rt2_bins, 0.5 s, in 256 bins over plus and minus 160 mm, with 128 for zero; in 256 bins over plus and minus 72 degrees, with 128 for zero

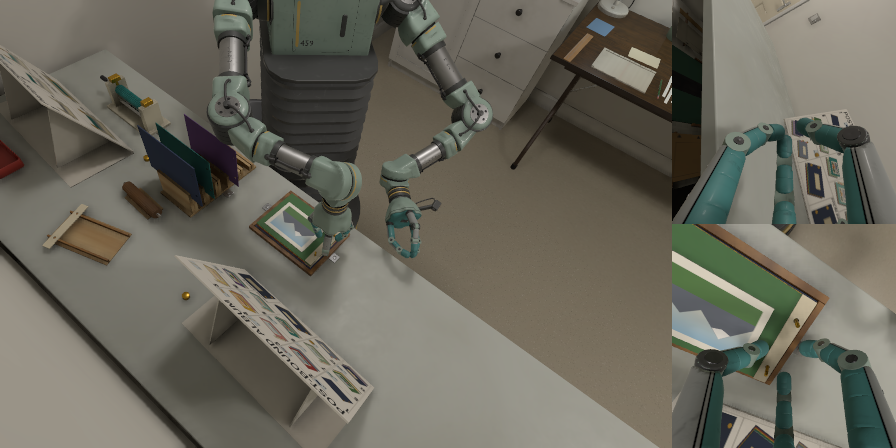R 582 -32 59, -1 1 -100, 75 67 0, 40, tips 0 -28 147, 24 14 147, -24 14 146. L 648 166 80, 100 -6 -7, 8 11 99, 11, tips 0 24 146, 7 -4 146, -7 -3 146. Base. Camera 1130 -216 968, -54 19 -82, 16 98 12

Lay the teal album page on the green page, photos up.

0 126 92 165 137 119 145 183 128 128 128 128 128 128 128 128 128 128 128 128 128 128 128 240 128 128 128 128 128 128 128 128 128 128 128 128
